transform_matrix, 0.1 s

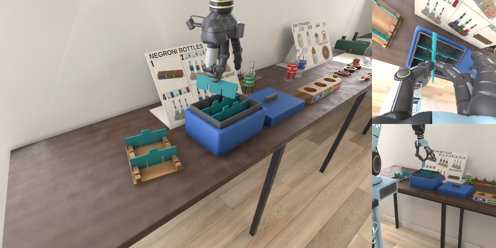R 714 33 232, 10 -9 -99, 36 -93 12, 0, tips 0 -10 175, 30 95 176, 0 10 177, -30 95 176. Camera 281 448 452, 69 -46 -56, -57 -82 -3
matrix: 0.930 0.356 0.096 0.714 0.364 -0.927 -0.088 0.033 0.057 0.117 -0.991 0.232; gripper: 0.000; thumb: 0.000 -0.010 0.175; index: 0.030 0.095 0.176; middle: 0.000 0.010 0.177; ring: -0.030 0.095 0.176

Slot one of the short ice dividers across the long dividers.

matrix: 0.988 0.135 0.073 0.704 0.143 -0.984 -0.108 -0.024 0.057 0.117 -0.992 0.223; thumb: 0.000 0.013 0.162; middle: 0.000 -0.027 0.154
